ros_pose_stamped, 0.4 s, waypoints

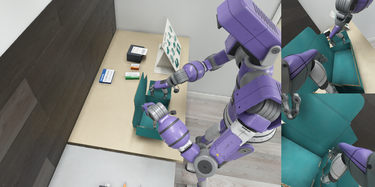R 409 -147 86, 4 0 -100, 99 -16 4, 58, tips 15 11 124, 20 84 125, 4 83 125, -12 84 122. L 429 73 158, 1 -1 -100, -44 90 -1, 96, tips 15 12 123, 21 -102 125, 4 -105 125, -13 -105 122. Base. Camera 389 756 1147, 9 -65 -76, -99 -16 1
right_pose: {position: {x: 0.4086, y: -0.1469, z: 0.0862}, orientation: {x: 0.761, y: 0.649, z: 0.014, w: 0.012}}
right_gripper: {position: 0.0577}
right_thumb: {thumb_x: 0.0149, thumb_y: 0.0108, thumb_z: 0.1244}
right_index: {index_x: 0.0205, index_y: 0.0839, index_z: 0.1247}
right_middle: {middle_x: 0.0040, middle_y: 0.0831, middle_z: 0.1252}
right_ring: {ring_x: -0.0123, ring_y: 0.0838, ring_z: 0.1216}
left_pose: {position: {x: 0.4287, y: 0.0726, z: 0.1576}, orientation: {x: -0.224, y: 0.974, z: -0.005, w: 0.002}}
left_gripper: {position: 0.0960}
left_thumb: {thumb_x: 0.0147, thumb_y: 0.0122, thumb_z: 0.1227}
left_index: {index_x: 0.0208, index_y: -0.1021, index_z: 0.1254}
left_middle: {middle_x: 0.0038, middle_y: -0.1054, middle_z: 0.1254}
left_ring: {ring_x: -0.0126, ring_y: -0.1045, ring_z: 0.1224}
base: {forward: 0.0000, left: 0.0000, turn_left: 0.000}

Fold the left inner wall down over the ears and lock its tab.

right_pose: {position: {x: 0.4063, y: -0.1473, z: 0.0779}, orientation: {x: 0.761, y: 0.649, z: 0.012, w: 0.013}}
right_gripper: {position: 0.0589}
right_thumb: {thumb_x: 0.0168, thumb_y: 0.0089, thumb_z: 0.1252}
right_index: {index_x: 0.0214, index_y: 0.0819, index_z: 0.1259}
right_middle: {middle_x: 0.0041, middle_y: 0.0833, middle_z: 0.1252}
right_ring: {ring_x: -0.0123, ring_y: 0.0836, ring_z: 0.1216}
left_pose: {position: {x: 0.4290, y: 0.1098, z: 0.1712}, orientation: {x: -0.253, y: 0.967, z: -0.015, w: 0.009}}
left_gripper: {position: 0.0731}
left_thumb: {thumb_x: 0.0147, thumb_y: -0.0060, thumb_z: 0.1243}
left_index: {index_x: 0.0207, index_y: -0.0926, index_z: 0.1258}
left_middle: {middle_x: 0.0038, middle_y: -0.0926, middle_z: 0.1253}
left_ring: {ring_x: -0.0124, ring_y: -0.0942, ring_z: 0.1220}
base: {forward: 0.0000, left: -0.0002, turn_left: -0.001}
